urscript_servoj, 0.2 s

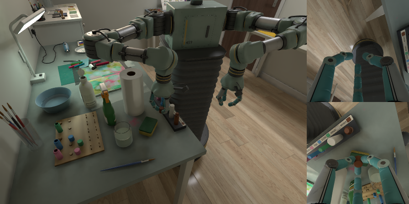R joints 90 55 -93 121 -125 106 -99, 421 -258 137, 0 0 -100, 66 -75 0, 17, tips 0 -15 146, 15 9 146, -15 9 146. L joints 99 20 -104 111 -113 92 -15, 428 43 138, -1 0 -100, 24 -97 -1, 28, tips 0 22 147, 19 -11 147, -19 -11 146. Torso joints 324. Base. Camera 970 -395 648, -75 14 -64, 18 98 0
servoj([1.5772, 0.9537, -1.6228, 2.1056, -2.1870, 1.8561, -1.7289]) # right
rq_move(225) # right
set_thumb([0.000, -0.015, 0.146]) # right
set_index([0.015, 0.009, 0.146]) # right
set_middle([-0.015, 0.009, 0.146]) # right
servoj([1.7238, 0.3505, -1.8093, 1.9301, -1.9775, 1.6124, -0.2541]) # left
rq_move(205) # left
set_thumb([0.000, 0.022, 0.147]) # left
set_index([0.019, -0.011, 0.147]) # left
set_middle([-0.019, -0.011, 0.146]) # left
set_torso([0.324])
set_base([0.000, 0.000, 0.0000])

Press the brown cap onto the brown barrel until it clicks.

servoj([1.5568, 0.8178, -1.6157, 2.1268, -2.2023, 1.8563, -1.6497]) # right
rq_move(252) # right
set_thumb([0.000, -0.005, 0.141]) # right
set_index([0.002, 0.001, 0.139]) # right
set_middle([-0.002, 0.001, 0.139]) # right
servoj([1.7239, 0.3497, -1.8091, 1.9306, -1.9778, 1.6126, -0.2529]) # left
set_index([0.020, -0.011, 0.146]) # left
set_base([0.000, 0.000, 0.0003])
